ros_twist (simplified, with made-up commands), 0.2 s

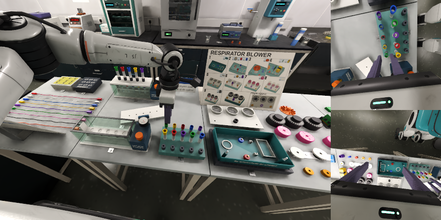R 320 -380 367, 0 0 -100, 0 100 0, 128. L 485 54 125, 0 1 -100, -100 -1 0, 32. Base. Head 9 46. Camera 150 13 516, 69 11 -71, 16 -99 0

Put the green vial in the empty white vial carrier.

right_twist: {linear: {x: 0.000, y: 0.000, z: 0.000}, angular: {x: 0.00, y: 0.00, z: 0.00}}
right_gripper: {position: 0.128}
left_twist: {linear: {x: -0.001, y: 0.008, z: -0.013}, angular: {x: 0.00, y: 0.00, z: 0.00}}
left_gripper: {position: 0.032}
cmd_vel: {linear: {x: 0.000, y: 0.000}, angular: {z: 0.00}}
head: {pan: 0.00, tilt: 0.00}
